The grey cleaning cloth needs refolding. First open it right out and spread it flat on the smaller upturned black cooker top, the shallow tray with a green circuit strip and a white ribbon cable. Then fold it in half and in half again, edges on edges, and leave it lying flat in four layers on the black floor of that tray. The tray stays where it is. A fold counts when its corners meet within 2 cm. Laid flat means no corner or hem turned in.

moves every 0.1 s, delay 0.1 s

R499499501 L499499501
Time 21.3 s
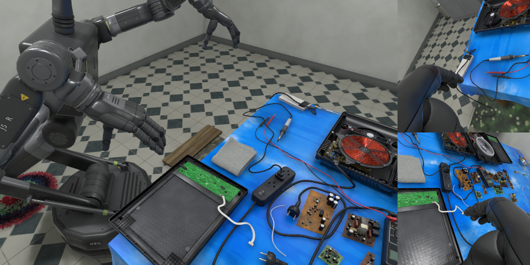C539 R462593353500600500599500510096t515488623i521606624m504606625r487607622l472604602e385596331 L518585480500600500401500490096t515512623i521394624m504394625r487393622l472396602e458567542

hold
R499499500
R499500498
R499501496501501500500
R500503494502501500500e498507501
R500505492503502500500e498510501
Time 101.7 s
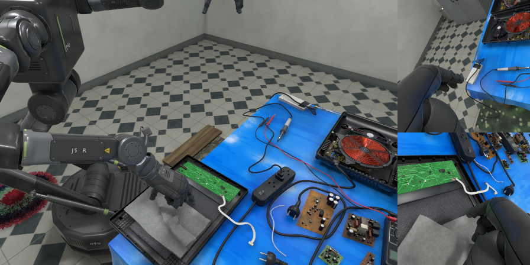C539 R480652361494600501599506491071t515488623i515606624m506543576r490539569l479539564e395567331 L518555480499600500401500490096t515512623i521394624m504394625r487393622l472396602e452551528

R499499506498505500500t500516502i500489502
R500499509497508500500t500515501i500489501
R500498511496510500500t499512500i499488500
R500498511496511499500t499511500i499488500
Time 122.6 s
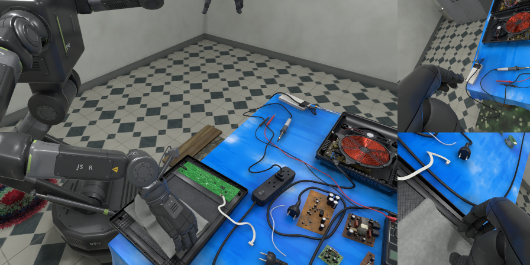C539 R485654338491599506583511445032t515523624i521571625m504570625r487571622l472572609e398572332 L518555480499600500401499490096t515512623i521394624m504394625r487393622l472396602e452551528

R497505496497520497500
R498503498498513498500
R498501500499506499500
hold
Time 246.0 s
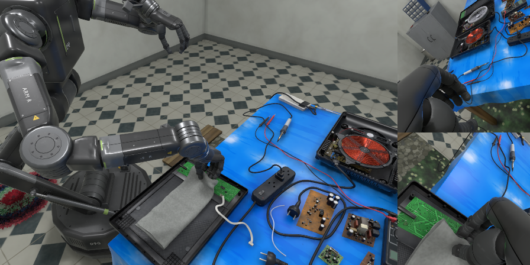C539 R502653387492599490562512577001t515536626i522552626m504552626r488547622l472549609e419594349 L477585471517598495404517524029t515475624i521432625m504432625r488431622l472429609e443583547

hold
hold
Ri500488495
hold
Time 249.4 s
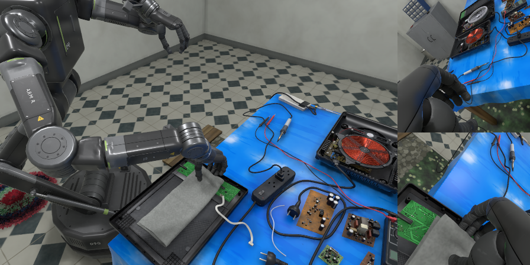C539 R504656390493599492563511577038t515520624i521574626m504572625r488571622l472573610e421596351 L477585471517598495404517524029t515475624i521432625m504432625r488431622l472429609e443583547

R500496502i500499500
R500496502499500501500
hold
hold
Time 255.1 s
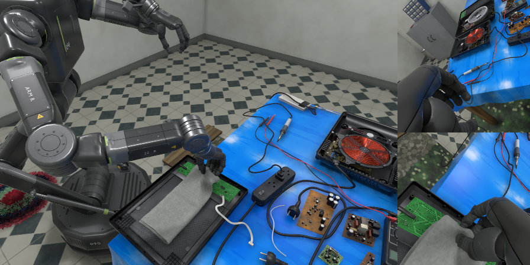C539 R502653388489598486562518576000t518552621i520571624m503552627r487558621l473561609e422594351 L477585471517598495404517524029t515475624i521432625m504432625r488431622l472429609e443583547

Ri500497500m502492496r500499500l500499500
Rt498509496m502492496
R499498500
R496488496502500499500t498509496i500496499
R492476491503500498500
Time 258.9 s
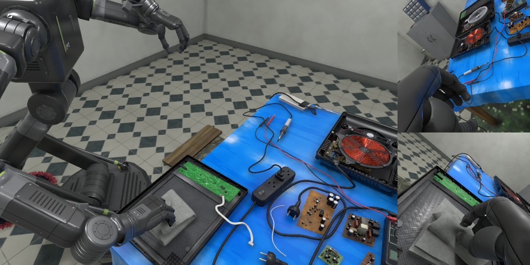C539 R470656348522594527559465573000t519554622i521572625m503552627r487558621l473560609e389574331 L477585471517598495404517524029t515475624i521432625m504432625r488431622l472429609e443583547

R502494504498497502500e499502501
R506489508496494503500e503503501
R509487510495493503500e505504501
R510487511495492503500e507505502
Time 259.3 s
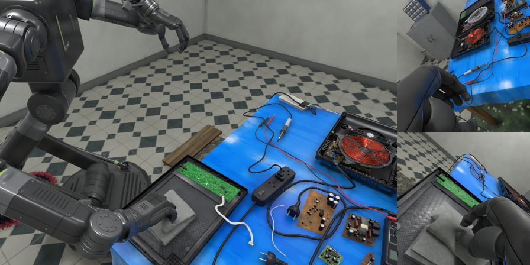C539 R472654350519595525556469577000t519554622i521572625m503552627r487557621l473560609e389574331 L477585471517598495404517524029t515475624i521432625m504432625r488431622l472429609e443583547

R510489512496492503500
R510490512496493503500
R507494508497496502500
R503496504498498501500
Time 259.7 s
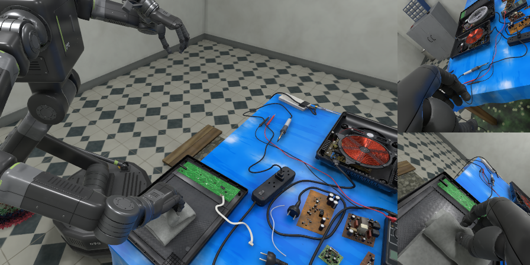C539 R475651353513597521550475583000t520554622i521573625m503551627r487557621l473560609e392576332 L477585471517598495404517524029t515475624i521432625m504432625r488431622l472429609e443583547

hold
hold
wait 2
R505489507498500501500
R511480514496500502500
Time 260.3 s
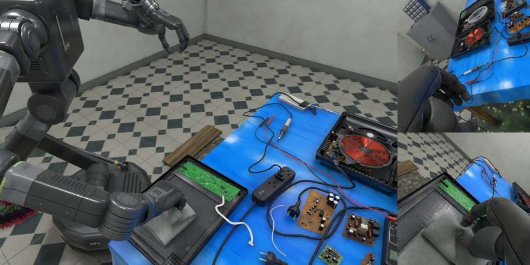C539 R476650354512597520549476584000t520554622i521573625m503551627r487557621l473560609e393576332 L477585471517598495404517524029t515475624i521432625m504432625r488431622l472429609e443583547

R516474519495500503500
R515478519495500503500
R514484515496500502500m501492496
R509491511
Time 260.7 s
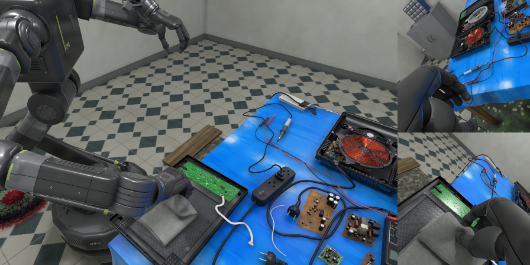C539 R481643359508599515550483585000t520554622i521572625m503551627r487557621l473560609e395573332 L477585471517598495404517524029t515475624i521432625m504432625r488431622l472429609e443583547

R501501501500500500500
R493511492502500499500
R488516486503500498500
R488517486503500498500
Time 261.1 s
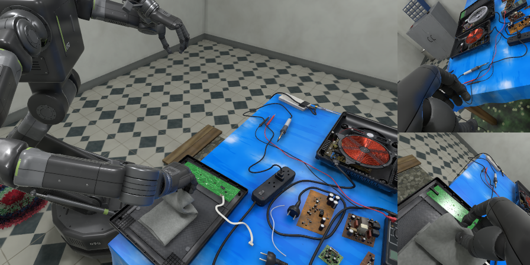C539 R482643360508599514550484585000t520554622i521572625m503551627r487557621l473560609e396575333 L477585471517598495404517524029t515475624i521432625m504432625r488431622l472429609e443583547

R489515487504500497500
R490515489504500498500
R493509493
hold
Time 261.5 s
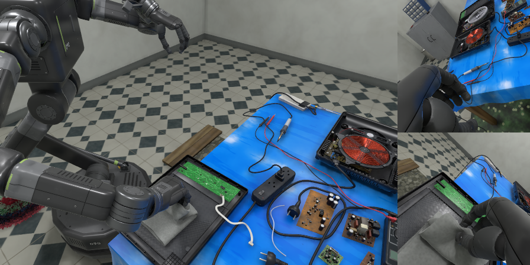C539 R478649355511598519549478584000t520554622i521572625m503551627r487557621l473560609e394577333 L477585471517598495404517524029t515475624i521432625m504432625r488431622l472429609e443583547

hold
R500498501
hold
R498500499501500499500
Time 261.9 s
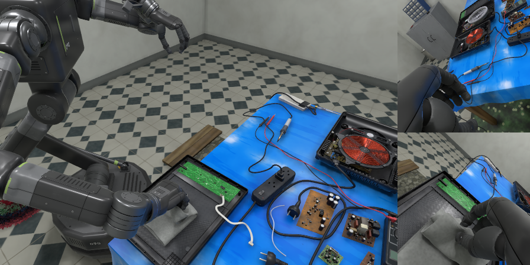C539 R478650354511597520549478584000t520554622i521572625m503551627r487557621l473560609e394578333 L477585471517598495404517524029t515475624i521432625m504432625r488431622l472429609e443583547

R496504496502500498500
R494507494503500497500
R493508493504500497500
R493507493504500498500
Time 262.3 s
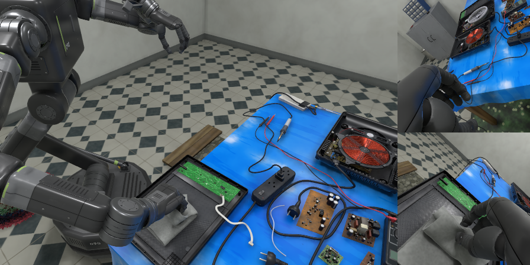C539 R476652353514597522548474584000t520554622i521573625m503551627r487557621l473560609e393580333 L477585471517598495404517524029t515475624i521432625m504432625r488431622l472429609e443583547

R493507493503500498500
R495505495502500499500
hold
R499499500
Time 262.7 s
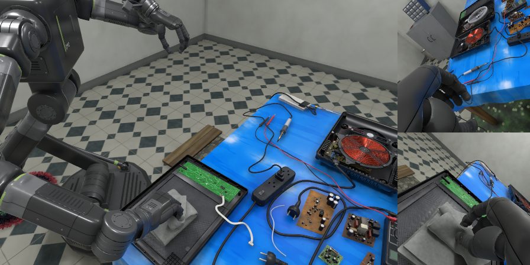C539 R474655350516595526548469582000t520554622i521573625m503551627r487557621l473560609e392583334 L477585471517598495404517524029t515475624i521432625m504432625r488431622l472429609e443583547

hold
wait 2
R499499500t497500500i500495500m501498498r500502500l500502500
R499499499500499499500t496485502i500494500m501509499r500506500l500506500
R498499498t496479503m501515499r500509500l500507500
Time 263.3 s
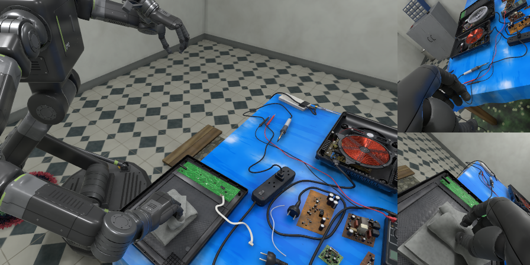C539 R474655350516595526548469582000t520554622i521572625m504551626r487558621l473561609e392583334 L477585471517598495404517524029t515475624i521432625m504432625r488431622l472429609e443583547

R497499497t495475502i500494500m500515499l500507500
R496499496t496479501m500511500e500496499
R495499495t499490500i500499500m500504500
R495499494t500497500m500501500
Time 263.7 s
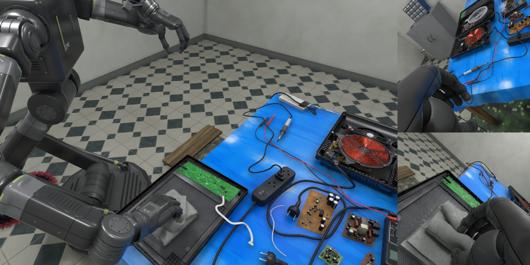C539 R473655349516595527547469583024t515527624i521566625m504567625r487567621l473568609e392583334 L477585471517598495404517524029t515475624i521432625m504432625r488431622l472429609e443583547

R495500495m500499500
R495499495
R495499495t500503500r500496500l500496500e497505501
R495499494t501507499i500498500m500499500e497505501
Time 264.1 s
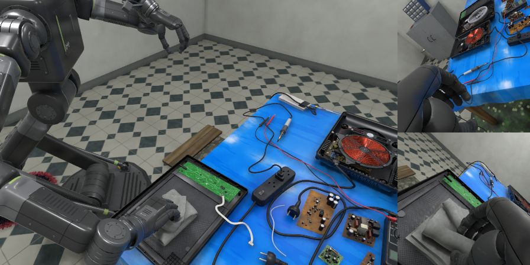C539 R472655346516595527547469583025t515527624i521566625m504567625r487567621l473569609e392582334 L477585471517598495404517524029t515475624i521432625m504432625r488431622l472429609e443583547

R495500495t501509498i500497499r500496500l500496500e497506501
R495499495m500498500r500497500
R495498495t500502500i500498500m500499500l500498500
R496496495t499498501i500500501
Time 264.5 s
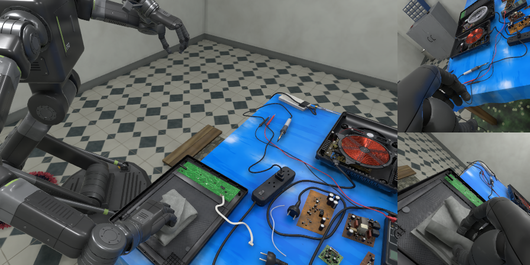C539 R470656344516595527547469583014t516535622i521563624m504565625r487562621l473564609e390583334 L477585471517598495404517524029t515475624i521432625m504432625r488431622l472429609e443583547

R496493496498500501500t499497501i500501501r500499500
R496489497497501502500r500498500l500498500e496489496
R499481501495502503500t500498501m500499500e493481494
R501475505494504504500e490475493
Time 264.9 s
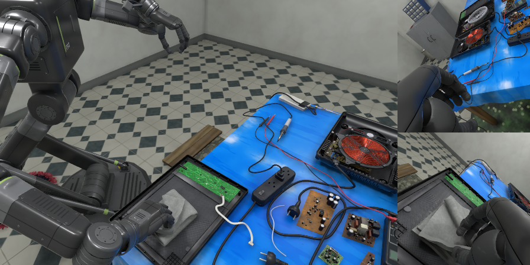C539 R469653342515596524548472583017t515532623i521564625m504565625r487560621l472562609e389581333 L477585471517598495404517524029t515475624i521432625m504432625r488431622l472429609e443583547

R505471511492506505500t500495501i500503500m500502500r500507500l500507500e491470492
R507471516491507506500e495468493
R513474526491508507500e502469495
R517478531491509507500
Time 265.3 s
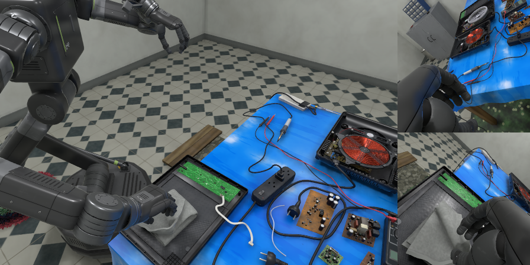C539 R470643345509599513556484581023t515528625i521566625m504566625r487565621l472568609e386570330 L477585471517598495404517524029t515475624i521432625m504432625r488431622l472429609e443583547

R514487525493507504500
R507493512
hold
hold
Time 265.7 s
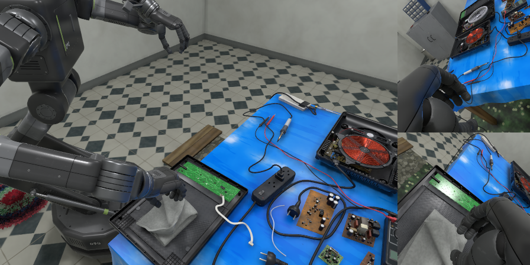C539 R475639353505600505562493578024t515527625i521567625m504567625r487566621l472569609e389563330 L477585471517598495404517524029t515475624i521432625m504432625r488431622l472429609e443583548

hold
hold
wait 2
Re497507500
Re495513501
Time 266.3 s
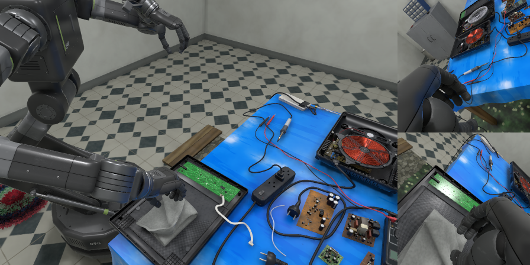C539 R475639353505600505562493578024t515527625i521567625m504567625r487566621l472569609e389563330 L477585471517598495404517524029t515475624i521432625m504432625r488431622l472429609e443583548

Re493520502
Re494521503
Re493523504
R499500502e496522504
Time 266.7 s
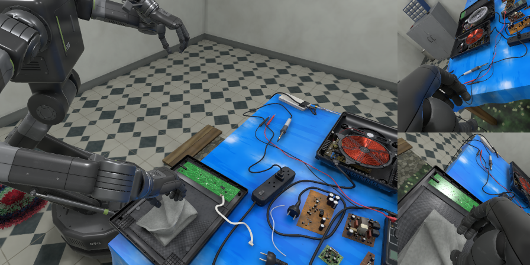C539 R475639353505600505562493578024t515527625i521567625m504567625r487566621l472569609e386569330 L477585471517598495404517524029t515475624i521432625m504432625r488431622l472429609e443583547

R506505509e504517504
R514511517501500501500e514516505
R521515523501501500500e520522508
R521518524501501500500
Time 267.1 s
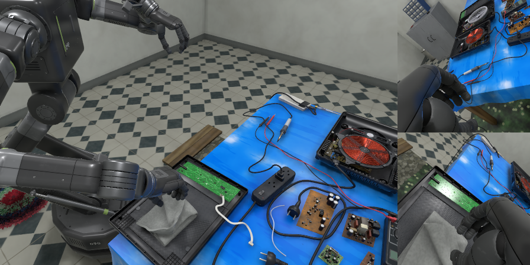C539 R477641355505600505562493578024t515527625i521567625m504567625r487566621l472569609e388576332 L477585471517598495404517524029t515475624i521432625m504432625r488431622l472429609e443583547

R517518521
R511517515
R507517510
R505517508
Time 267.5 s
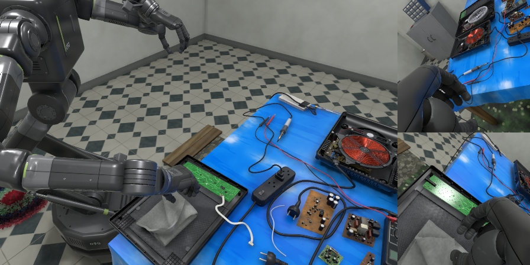C539 R484648363504600506563492577024t515527625i521567625m504567625r487566621l472569609e394586336 L477585471517598495404517524029t515475624i521432625m504432625r488431622l472429609e443583547

R503513506
hold
R500500501
hold
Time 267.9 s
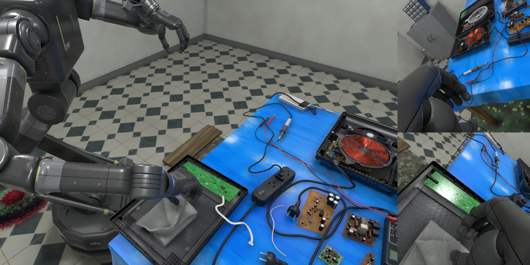C539 R485654365505600506563492577024t515527625i521567625m504567625r487566621l472569609e395590338 L477585471517598495404517524029t515475624i521432625m504432625r488431622l472429609e443583547

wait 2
R500502500
R500506499
R500508500
R500506501
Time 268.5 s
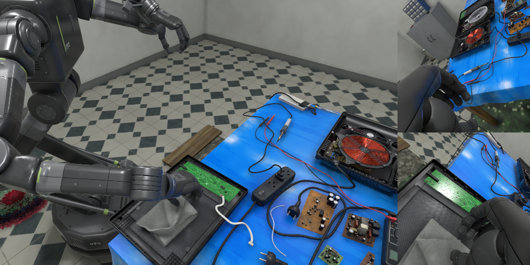C539 R486655365505600506563492577024t515527625i521567625m504567625r487566621l472569609e396591338 L477585471517598495404517524029t515475624i521432625m504432625r488431622l472429609e443583547

R500503501
hold
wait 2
R498499500t500507500i500496500m500496500r500495500l500495500
hold
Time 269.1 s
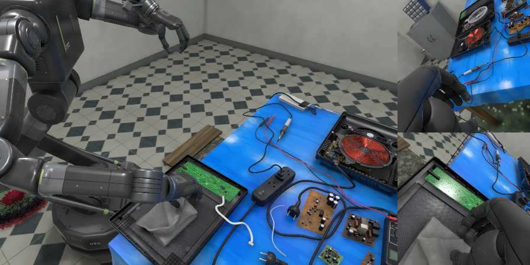C539 R486657365505600506563492577024t515527625i521567625m504567625r487566621l472569609e396593339 L477585471517598495404517524029t515475624i521432625m504432625r488431622l472429609e443583547

R498499499i500496500m500495500l500494500
R499499499t500506499i500496500m500495500r500495500l500494500
R498499499i500496500m500495500l500494500
R498498499t500505500i500496500m500495500r500495500l500494500
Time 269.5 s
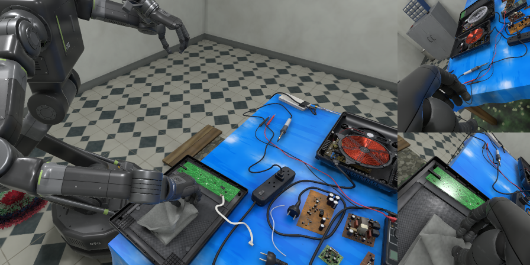C539 R485657364505600506563492577012t515534625i521562625m504561625r487561621l472562610e395592339 L477585471517598495404517524029t515475624i521432625m504432625r488431622l472429609e443583547

R498498499i500495500m500495500r500495500l500494500
Rt500503500i500495500m500495500r500495500l500494500
R498499500t500505500i500495500m500495500r500495500l501494500
R498498500i500495500m500495500r500495500l501495500
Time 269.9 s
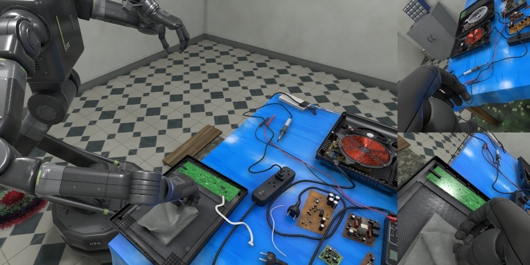C539 R485657364505600506563492577002t515538625i521557625m504555625r487555622l472554610e395592339 L477585471517598495404517524029t515475624i521432625m504432625r488431622l472429609e443583547

R498497499t500506500i500494500m500495500r500495500
R499496499t500508499i500493499m500494499r500495500
R499495500t500505498i500493498m500496499
R499492500t500512496i499492497m500496498
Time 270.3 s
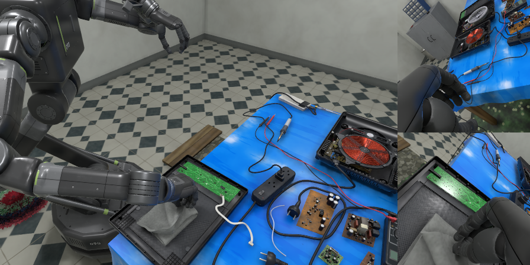C539 R484656363505600506563492577000t515538626i521554627m504552627r487549622l473549610e395591338 L477585471517598495404517524029t515475624i521432625m504432625r488431622l472429609e443583547

R498488499t501520493i499489496m501494497
R497485498t502525491i499488495m501493496
R498488499
Ri498487495
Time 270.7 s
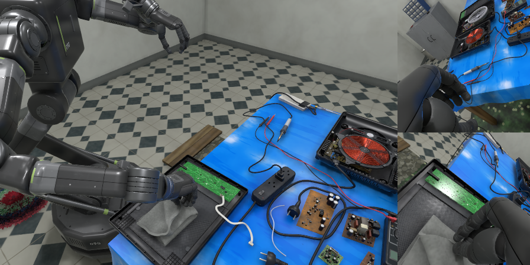C539 R484653362505600506563492577000t516539626i522553626m504551626r487547622l473549610e394589337 L477585471517598495404517524029t515475624i521432625m504432625r488431622l472429609e443583547

hold
hold
hold
R490491497500501500500
R480485494500503500500
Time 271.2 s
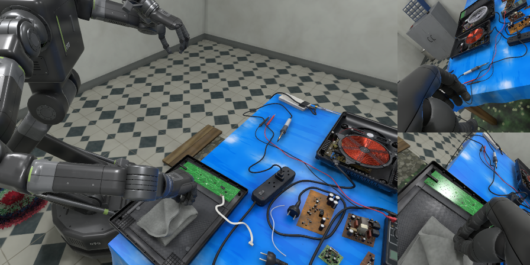C539 R484652362505600506563492577000t515543625i521551626m504551626r487547622l473549610e394588337 L477585471517598495404517524029t515475624i521432625m504432625r488431622l472429609e443583547

R472485491500504499500e475466485
R470492492501504499500e472473489
R470500492502505498500e469491496
R471506491503506498500e466505501
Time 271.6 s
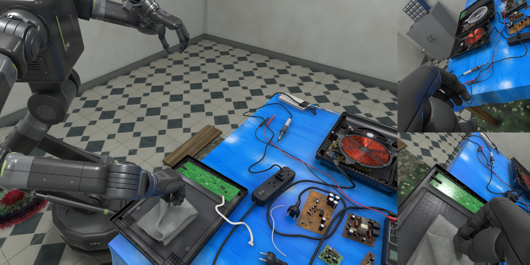C539 R475647359506600506566491574000t515543625i521551626m504551626r487547622l473549610e386578332 L477585471517598495404517524029t515475624i521432625m504432625r488431622l472429609e443583547

R474511491502505498500
R479512493502504498500
R484514495502503498500
R487514496502503499500
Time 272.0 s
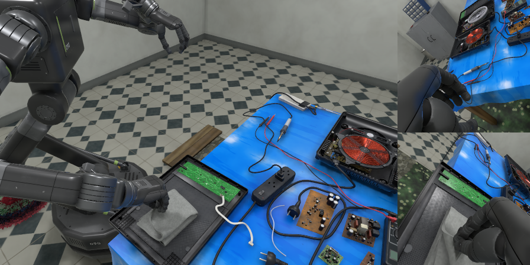C539 R466651356510599509571487569000t515543625i521551626m504551626r487547622l473549610e374581333 L477585471517598495404517524029t515475624i521432625m504432625r488431622l472429609e443583547

R491510498
hold
hold
hold
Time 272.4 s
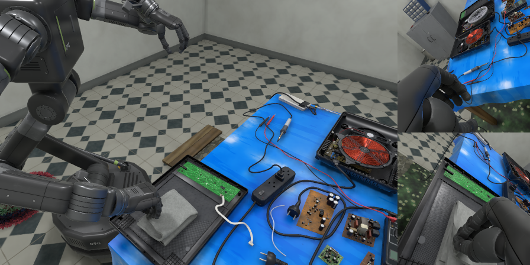C539 R462655355511599511572485567000t515543625i521551626m504551626r487547622l473549610e369585335 L477585471517598495404517524029t515475624i521432625m504432625r488431622l472429609e443583547

hold
R498500499500500499500
R495501497501501498500
R493502495
R493502496501502499500
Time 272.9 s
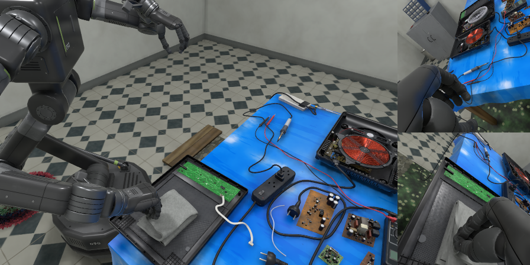C539 R462655354512599511572484567000t515543625i521551626m504551626r487547622l473549610e368586335 L477585471517598495404517524029t515475624i521432625m504432625r488431622l472429609e443583547

R494502496500502500500
R494502497500502500500
hold
hold
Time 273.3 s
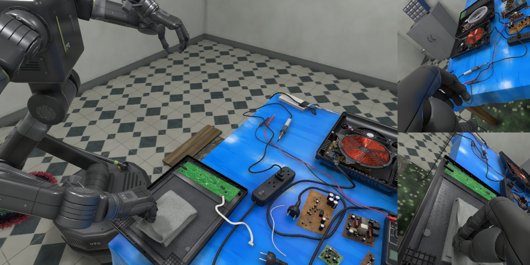C539 R459656353513598511574483565000t515543625i521551626m504551626r487547622l473549610e365587337 L477585471517598495404517524029t515475624i521432625m504432625r488431622l472429609e443583547

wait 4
R501499501
hold
hold
hold
